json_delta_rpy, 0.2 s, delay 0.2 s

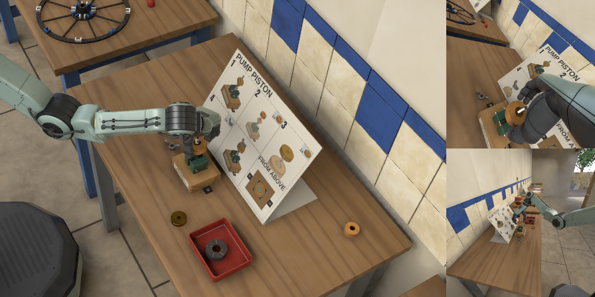R 611 -409 146, 0 0 -100, 87 49 0, 66, tips 19 13 149, 30 99 150, 8 99 150, -13 48 79. Base. Camera 34 -1309 1469, 37 50 -78, 84 -54 5

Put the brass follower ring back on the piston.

{"arm": {"position": {"x": 0.1, "y": -0.1, "z": 26.1}}}
